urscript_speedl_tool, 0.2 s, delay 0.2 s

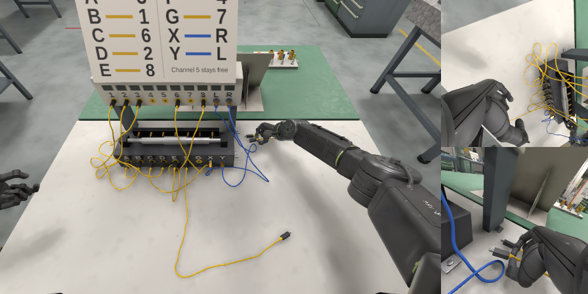R 149 646 527, -40 91 -5, -12 0 99, 0, tips 14 29 91, 17 43 92, 5 38 53, -8 35 48, -18 34 43. L -438 438 232, 92 16 36, 17 -99 0, 23, tips 14 -15 91, 14 -64 92, 6 -37 62, -8 -34 55, -18 -33 50. Base. Head 0 53. Camera 675, 0 80 60, 100 0 0

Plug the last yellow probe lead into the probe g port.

speedl(in_tool([0.113, -0.045, -0.149, 0.10, -0.06, 0.59]), a=5) # right
rq_move(255) # right
set_thumb([0.000, 0.017, -0.012]) # right
set_index([0.003, -0.014, -0.012]) # right
set_middle([0.000, 0.000, 0.000]) # right
set_ring([-0.004, 0.008, -0.007]) # right
set_little([0.000, 0.000, 0.000]) # right
speedl(in_tool([0.000, 0.000, 0.000, 0.00, 0.00, 0.00]), a=5) # left
rq_move(180) # left
set_thumb([0.000, 0.000, 0.000]) # left
set_index([0.000, 0.000, 0.000]) # left
set_middle([0.000, 0.000, 0.000]) # left
set_ring([0.000, 0.000, 0.000]) # left
set_little([0.000, 0.000, 0.000]) # left
set_base([0.000, 0.000, 0.00])
set_head([0.00, 0.00])
